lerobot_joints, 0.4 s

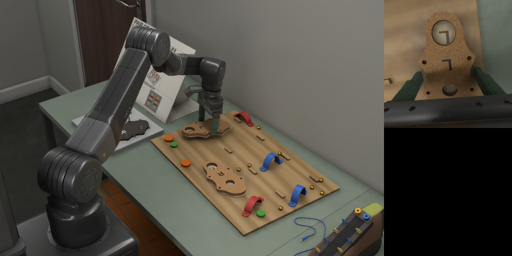R joints -25 71 44 3 70 -143, 697 243 41, -10 1 -100, 22 97 -1, 93. Torso joints 496. Base. Camera -298 -968 1071, 50 66 -55, 79 -61 -1
{"j1.pos": -25.4, "j2.pos": 71.0, "j3.pos": 43.6, "j4.pos": 3.1, "j5.pos": 70.0, "j6.pos": -142.8, "grip.pos": 84, "t1.pos": 495.9, "forward.pos": 0.0, "left.pos": 0.0, "turn_left.pos": 0.0}

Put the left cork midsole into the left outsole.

{"j1.pos": -25.5, "j2.pos": 71.2, "j3.pos": 43.5, "j4.pos": 3.0, "j5.pos": 69.9, "j6.pos": -142.8, "grip.pos": 62, "t1.pos": 495.9, "forward.pos": -0.1, "left.pos": 0.2, "turn_left.pos": 0.0}
